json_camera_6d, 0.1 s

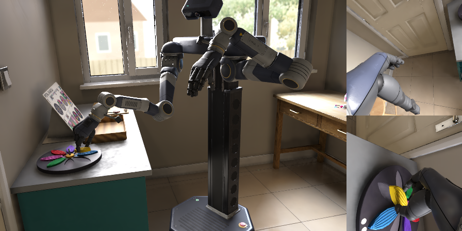R -400 142 1252, -32 84 44, -46 27 -85, 20, tips 15 21 124, 15 69 125, 6 44 63, -10 42 56, -22 41 51. L 103 -92 1021, 3 96 28, 74 -21 63, 96, tips 15 12 123, 21 -106 124, 4 -106 125, -13 -107 122, -28 -104 102. Base. Camera 547, -4 -96 -28
{"right": {"position": [-0.400, 0.142, 1.252], "rotation": [0.830, 0.468, -0.303, -0.460, 0.266, -0.847], "gripper": 0.020, "thumb": [0.015, 0.021, 0.124], "index": [0.015, 0.069, 0.125], "middle": [0.006, 0.044, 0.063], "ring": [-0.010, 0.042, 0.056], "little": [-0.022, 0.041, 0.051]}, "left": {"position": [0.103, -0.092, 1.021], "rotation": [-0.669, -0.189, 0.719, 0.743, -0.215, 0.634], "gripper": 0.096, "thumb": [0.015, 0.012, 0.123], "index": [0.021, -0.106, 0.124], "middle": [0.004, -0.106, 0.125], "ring": [-0.013, -0.107, 0.122], "little": [-0.028, -0.104, 0.102]}, "base": [0.000, 0.000, 0.000]}

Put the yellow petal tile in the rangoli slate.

{"right": {"position": [-0.398, 0.159, 1.243], "rotation": [0.835, 0.462, -0.299, -0.449, 0.258, -0.856], "gripper": 0.005, "thumb": [0.017, 0.037, 0.121], "index": [0.017, 0.053, 0.121], "middle": [0.006, 0.044, 0.063], "ring": [-0.010, 0.042, 0.056], "little": [-0.021, 0.041, 0.052]}, "left": {"position": [0.103, -0.092, 1.021], "rotation": [-0.668, -0.189, 0.719, 0.743, -0.215, 0.634], "gripper": 0.096, "thumb": [0.015, 0.012, 0.123], "index": [0.021, -0.106, 0.124], "middle": [0.004, -0.106, 0.125], "ring": [-0.013, -0.107, 0.122], "little": [-0.028, -0.104, 0.102]}, "base": [0.000, 0.000, 0.000]}
